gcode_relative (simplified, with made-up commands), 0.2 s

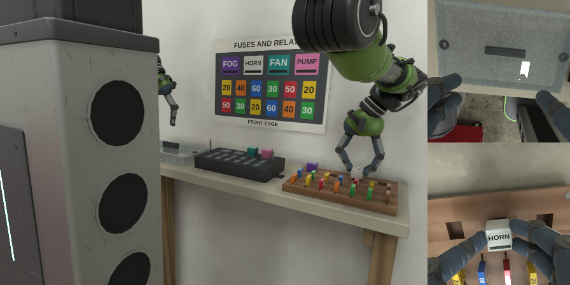R 503 -289 901, 0 0 -100, -2 -100 0, 21, tips 0 -19 144, 12 19 146, -12 19 146. L 405 311 986, 4 1 -100, -1 -100 -1, 80, tips 0 50 145, 12 -48 147, -12 -48 147. Base. Camera -296 -344 1118, 83 52 -22, 54 -84 1

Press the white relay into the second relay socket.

T1 G91 G1 X0.0 Y12.2 Z21.1 A0.0 B0.0 C0.0 S5.6
T1 M100 (thumb) 0.0 3.5 -2.5
T1 M100 (index) 0.0 -3.2 -1.8
T1 M100 (middle) 0.0 -3.0 -1.6
T2 G91 G1 X0.0 Y0.0 Z0.0 A0.0 B0.0 C0.0 S80.6
